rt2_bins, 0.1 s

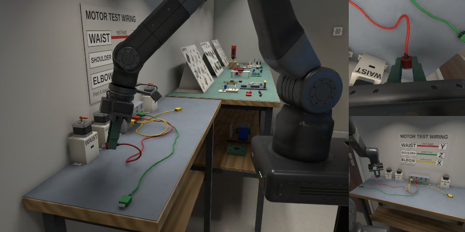R 563 94 86, 23 12 -97, -44 90 0, 19. Camera 332 744 362, 10 -95 -29, -99 -10 -1

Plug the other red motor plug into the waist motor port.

0 130 119 125 128 128 113 255
